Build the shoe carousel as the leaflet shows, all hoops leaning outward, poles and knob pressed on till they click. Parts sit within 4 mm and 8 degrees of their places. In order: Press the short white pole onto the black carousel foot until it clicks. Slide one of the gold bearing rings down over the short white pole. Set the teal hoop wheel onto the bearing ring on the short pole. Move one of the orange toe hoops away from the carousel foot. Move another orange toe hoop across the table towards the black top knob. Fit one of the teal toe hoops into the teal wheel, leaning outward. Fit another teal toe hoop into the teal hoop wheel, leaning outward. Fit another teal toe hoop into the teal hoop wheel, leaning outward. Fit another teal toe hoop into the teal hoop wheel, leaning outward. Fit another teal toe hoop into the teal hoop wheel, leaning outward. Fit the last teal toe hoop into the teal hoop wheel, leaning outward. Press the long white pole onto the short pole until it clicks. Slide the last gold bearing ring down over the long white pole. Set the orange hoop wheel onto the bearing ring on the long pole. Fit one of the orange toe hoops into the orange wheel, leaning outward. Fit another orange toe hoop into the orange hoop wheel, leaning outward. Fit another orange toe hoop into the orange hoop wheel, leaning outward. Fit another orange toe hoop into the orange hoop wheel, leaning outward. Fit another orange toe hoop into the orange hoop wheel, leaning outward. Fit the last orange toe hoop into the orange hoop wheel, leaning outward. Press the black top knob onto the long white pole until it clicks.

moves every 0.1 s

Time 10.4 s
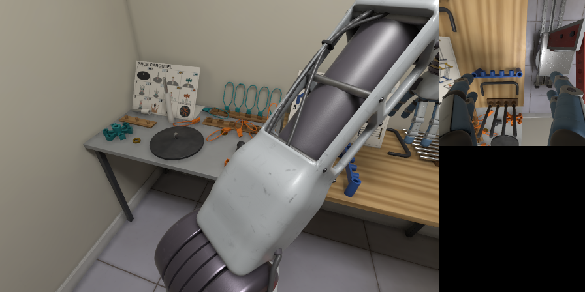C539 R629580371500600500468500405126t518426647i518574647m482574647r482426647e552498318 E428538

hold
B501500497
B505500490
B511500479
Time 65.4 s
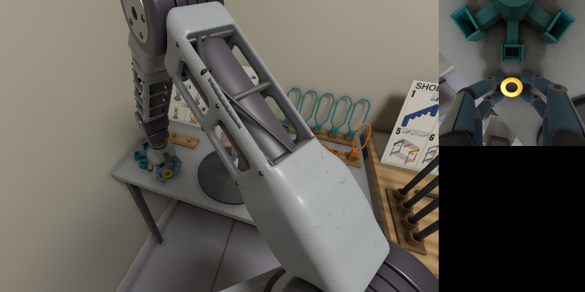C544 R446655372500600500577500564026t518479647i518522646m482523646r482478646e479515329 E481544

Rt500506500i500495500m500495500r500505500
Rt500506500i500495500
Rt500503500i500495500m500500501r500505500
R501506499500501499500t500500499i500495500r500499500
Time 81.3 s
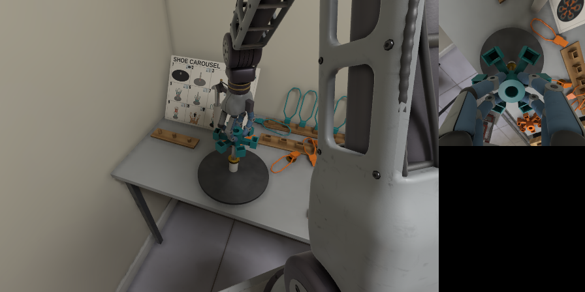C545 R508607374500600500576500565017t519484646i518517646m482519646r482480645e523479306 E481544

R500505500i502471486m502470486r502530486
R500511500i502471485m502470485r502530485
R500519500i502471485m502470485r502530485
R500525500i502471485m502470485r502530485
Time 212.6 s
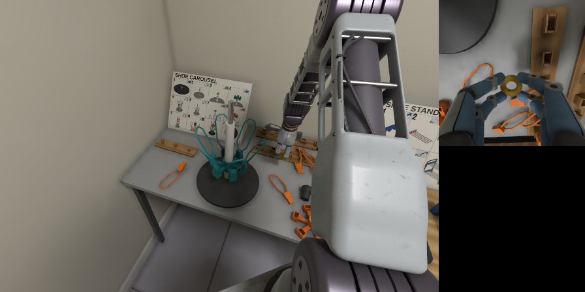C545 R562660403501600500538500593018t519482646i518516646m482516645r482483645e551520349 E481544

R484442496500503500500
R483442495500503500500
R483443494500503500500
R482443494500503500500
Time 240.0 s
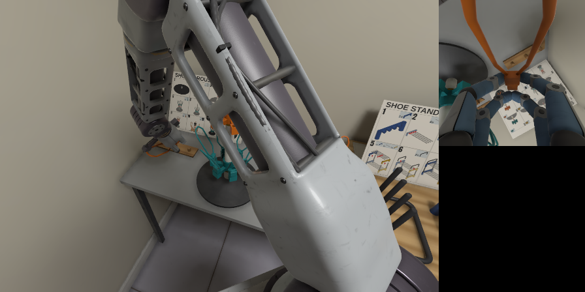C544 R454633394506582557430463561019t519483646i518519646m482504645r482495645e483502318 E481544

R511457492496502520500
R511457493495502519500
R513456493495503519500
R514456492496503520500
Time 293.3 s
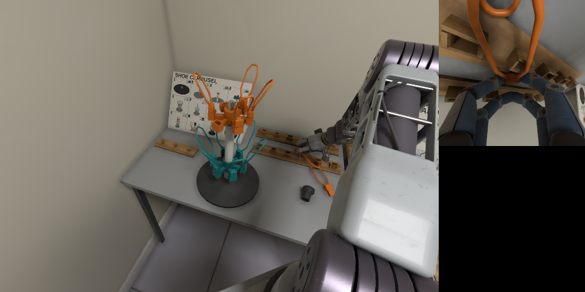C544 R595675425471582549405482474019t518483646i518519646m482505642r482495642e586546347 E481544

R500471499500501500500
R498457497500505498500
R494454493500510496500
R490448488500514493500
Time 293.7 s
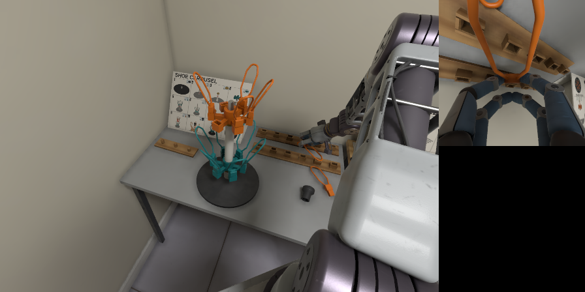C544 R594661423477583551403484481019t518483646i518519646m482505642r482495642e582531344 E481544

R487446483499517492500
R485445481498517491500
R484446480498517491500
R483447480499517491500
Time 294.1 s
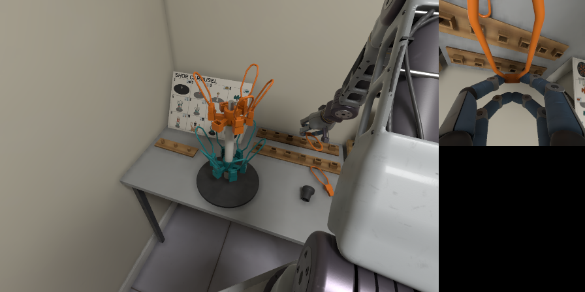C545 R590638416499585552400496504019t518483646i518519646m482505642r482495642e568507334 E481544

R481447479499516492500
R480448478498516492500
R480448479498515493500
R479450479498515495500
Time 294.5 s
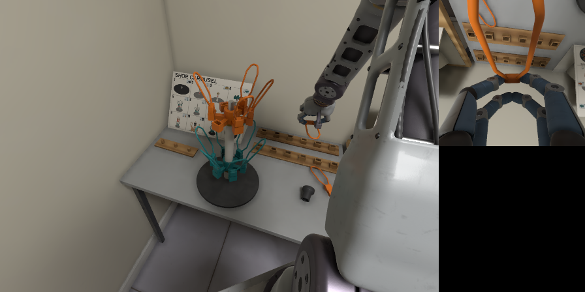C544 R583619409518585549403506524019t518483646i518519646m482505642r482495642e552489320 E481544

R479450479498515496500
R477450479498515498500
R476450480498514500500
R476450480499514503500
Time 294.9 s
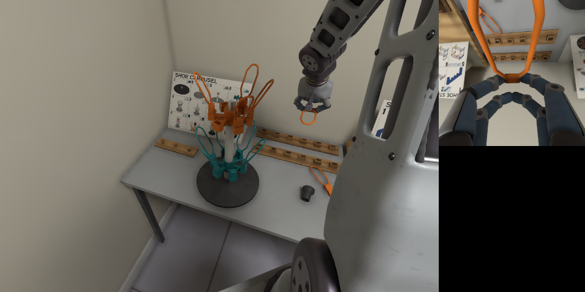C544 R574596399532585541412511546019t518483646i518519646m482505642r482495642e541478304 E481544

R475450481499514504500
R474450482499513506500
R473451483499511508500
R472451483499510510500
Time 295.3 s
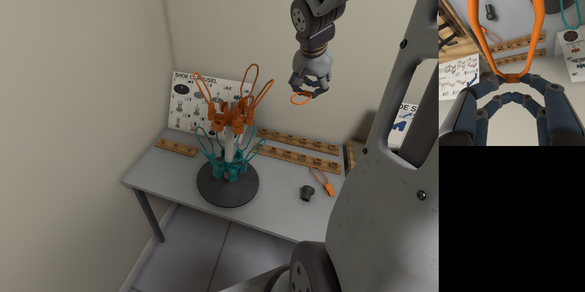C545 R564578391533588535420506559019t518483646i518519646m482505642r482495642e536472287 E481544

R469452484499509511500
R467454485499507513500
R464457485498506514500
R460461487497503515500
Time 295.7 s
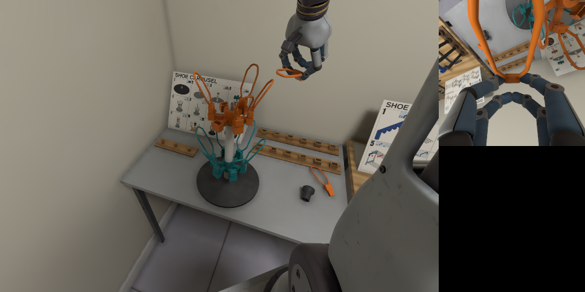C544 R549557383520593530428493569019t518483646i518519646m482505642r482495642e534469274 E481544

R455467489496500515500
R451478492493498515500
R447490494490496514500
R449505498487495513500
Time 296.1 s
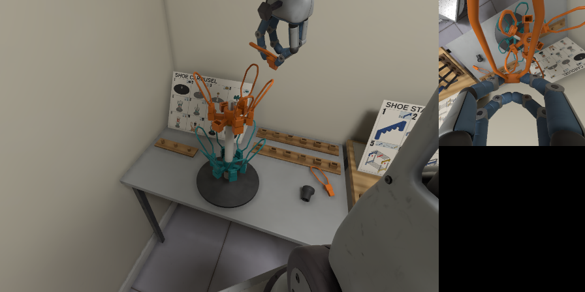C545 R528548378500598521429485569019t518483646i518519646m482505642r482495642e533468272 E481544

R452517500485495512500
R458529503483496511500
R463535504482496510500
R468540504482497509500
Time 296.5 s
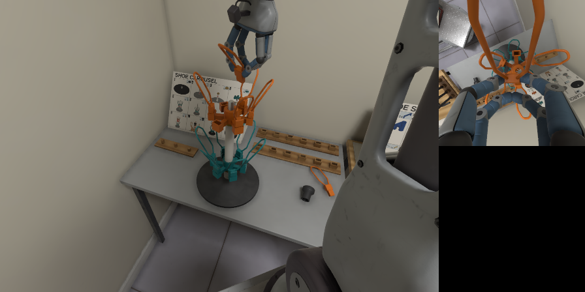C544 R510558378484599499427489567019t518483646i518519646m482505642r482495642e530472287 E481544

R471543503481498508500
R475546502481499507500
R479548502482499506500
R486542501485500505500
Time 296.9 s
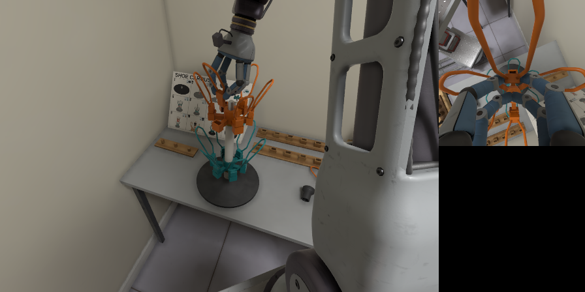C545 R499576378475593473426500567019t518483646i518519646m482505642r482495642e527480308 E481544

R492532500489500504500
R497517500494500502500
R499507500
hold
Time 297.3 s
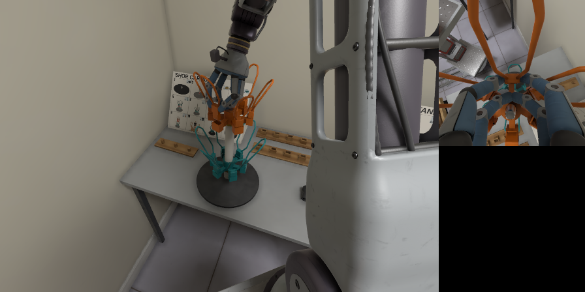C544 R496584377472588463426504567019t518483646i518519646m482505642r482495642e526485317 E481544

hold
hold
R502502498502500500500
R503504495
R502503496502500500500
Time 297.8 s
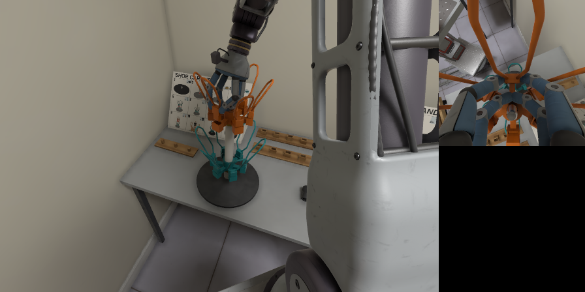C544 R497585377472589464426503567019t518483646i518519646m482505642r482495642e526485316 E481544

R500502499
R500503500
R500506500
R500509500
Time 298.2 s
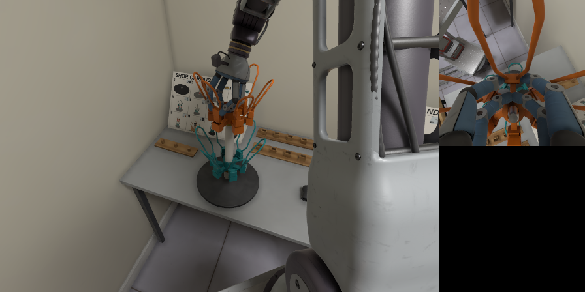C544 R497587376472589465426503567019t518483646i518519646m482505642r482495642e526485316 E481544

R500510500
R500512500
R500513500
R500510500
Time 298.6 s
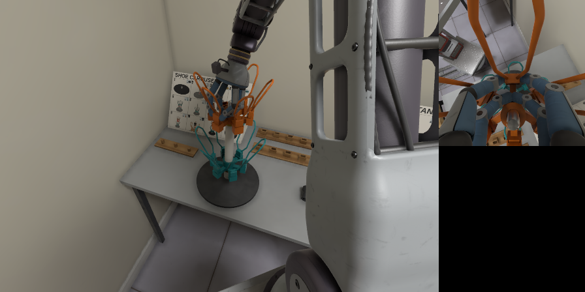C544 R497592376472589465426503567019t518483646i518519646m482505642r482495642e526486318 E481544

hold
hold
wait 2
Rt500512496i500482494m500490496r500510496
Rt500499500i500499500m500499500r500501500
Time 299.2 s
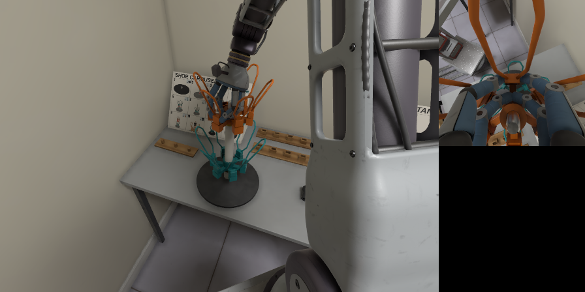C544 R497593376472589465426502567020t518483646i518519647m482506642r482494642e526486318 E481544

Ri500501500m500501500r500499500
hold
Rt500500499m500500499r500500499
Ri500500499m500501499r500499499
Rt500496499i500504499m500505500r500495500
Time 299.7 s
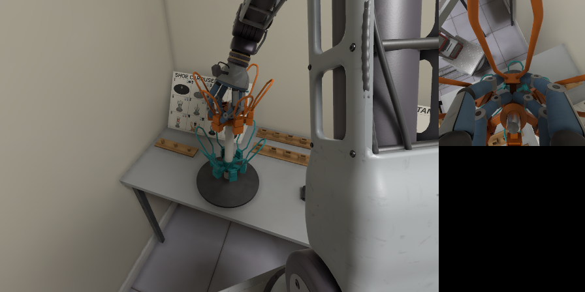C544 R497593376472589465426502567024t518480646i518521647m482508642r482493642e526486318 E481544

Rt500493501i500507500m500512503r500488503
Ri500507500m500513504r500487504
Rt501496501i500506500m500511503r500489503
Rm500507502r500493502
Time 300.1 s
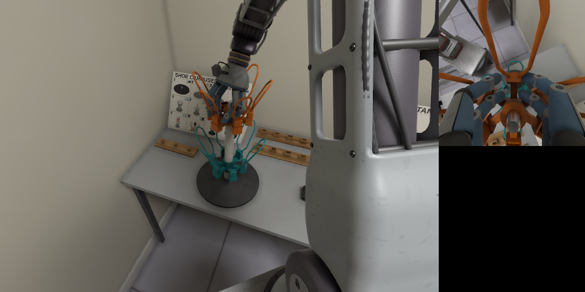C545 R497593376472589465426503567033t518476647i518525646m482521646r482479646e526486318 E481544

Rt501497500
Ri500505501
Rr500499500
Rt500496501i500505501m500501500r500499500
R502492502t500492500i500509500m500505500r500495500
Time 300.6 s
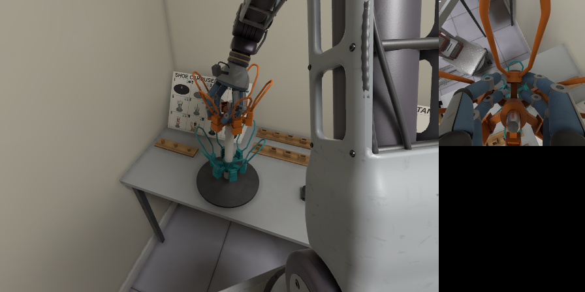C545 R497593376472589465426503567035t519475646i518526647m482524646r482476646e526486318 E481544

R506478507501501500500t499487500i500514500m500508500r500492500
R510463512505504499500t499485500i500517499m500509500r500490500
R514455515509509497500t500491500i500511499m500507500
R517453516512513496500t500501500i500499500
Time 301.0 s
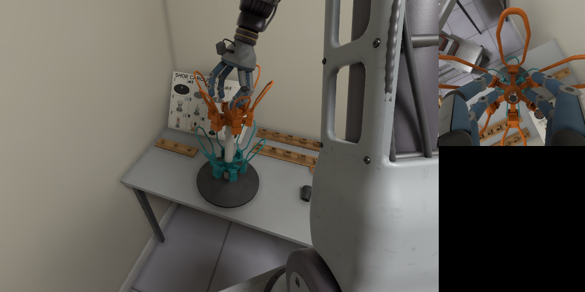C544 R502578382471593475432499573066t518460646i518542646m482534646r482466646e528482312 E481544

R520456518513515495500t500505500i500494500
R523459518513516496500i500493500
R527462519512517497500i500496500
R531467520510517497500
